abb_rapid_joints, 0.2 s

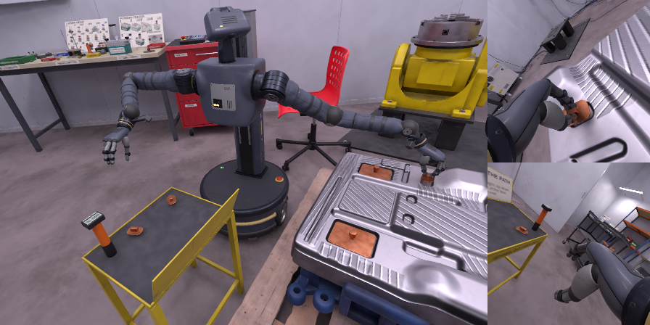R joints 82 87 -97 131 24 -37 69, 502 -302 655, 40 10 -91, 90 15 41, 78, tips 15 0 124, 23 93 126, 6 93 125, -10 40 66, -22 39 60. L joints -44 38 84 57 49 -47 -2, -44 878 486, 2 11 -99, -14 -98 -11, 7, tips 14 -31 125, 24 -52 125, 7 -55 125, -10 -43 56, -22 -41 51. Torso joints 358. Base. Camera 1072 580 1174, -74 -39 -54, -42 90 -8
T_ROB_R: MoveAbsJ [82.3,87.2,-97.0,131.5,24.4,-36.6,69.0], vmax, fine, tool0;
T_ROB_R: g_MoveTo 77.5;
T_ROB_R: Set_thumb [14.9,0.5,124.1];
T_ROB_R: Set_index [23.5,93.2,125.5];
T_ROB_R: Set_middle [5.9,92.8,125.3];
T_ROB_R: Set_ring [-10.2,40.1,66.4];
T_ROB_R: Set_little [-21.6,39.3,60.0];
T_ROB_L: MoveAbsJ [-44.0,38.5,84.4,56.7,48.6,-46.8,-1.6], vmax, fine, tool0;
T_ROB_L: g_MoveTo 7.5;
T_ROB_L: Set_thumb [13.9,-31.3,124.6];
T_ROB_L: Set_index [23.8,-52.4,125.3];
T_ROB_L: Set_middle [6.9,-55.0,125.1];
T_ROB_L: Set_ring [-9.9,-43.1,55.7];
T_ROB_L: Set_little [-21.6,-41.5,50.6];
Set_torso [357.6];
Set_base [0.0,0.0,0.0];

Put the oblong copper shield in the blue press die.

T_ROB_R: MoveAbsJ [82.2,87.2,-97.0,131.4,24.4,-36.6,69.0], vmax, fine, tool0;
T_ROB_L: MoveAbsJ [-43.5,39.3,83.8,55.4,47.3,-47.3,0.4], vmax, fine, tool0;
T_ROB_L: g_MoveTo 0.0;
T_ROB_L: Set_thumb [17.9,-43.3,120.6];
T_ROB_L: Set_index [21.8,-45.4,122.3];
T_ROB_L: Set_middle [5.9,-50.0,123.1];
T_ROB_L: Set_ring [-10.0,-43.4,55.5];
T_ROB_L: Set_little [-20.9,-40.7,51.1];
